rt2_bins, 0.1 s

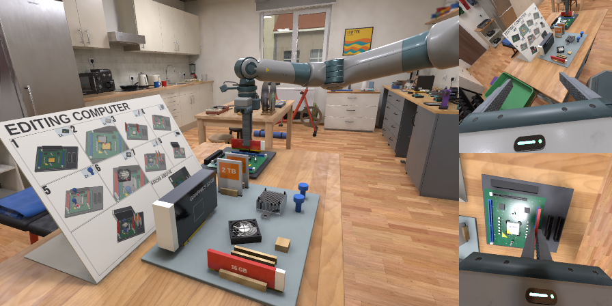R 661 -414 71, 0 0 -100, -23 -97 0, 6. L 554 482 329, 48 -62 -62, -86 -47 -19, 128. Base. Camera 552 478 337, 19 -93 -32, -98 -19 -3

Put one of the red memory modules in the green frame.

0 128 128 125 127 127 130 255 128 128 128 128 128 128 0 128 128 128
